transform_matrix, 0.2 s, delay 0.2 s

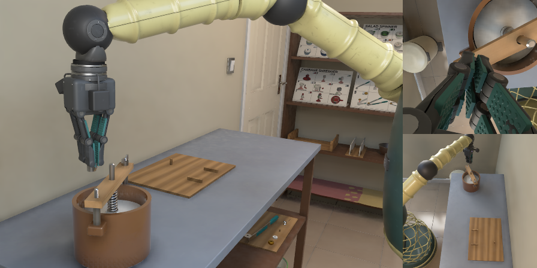R 762 368 254, 0 1 -100, -52 -86 -1, 3. Base. Camera 338 980 484, 31 -92 -24, -94 -33 4
matrix: 0.857 -0.516 0.001 0.762 -0.516 -0.857 0.007 0.368 -0.003 -0.006 -1.000 0.254; gripper: 0.003
base: 0.000 0.000 0.000

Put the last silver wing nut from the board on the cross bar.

matrix: 0.856 -0.516 0.000 0.751 -0.516 -0.856 0.006 0.375 -0.003 -0.005 -1.000 0.241; gripper: 0.000
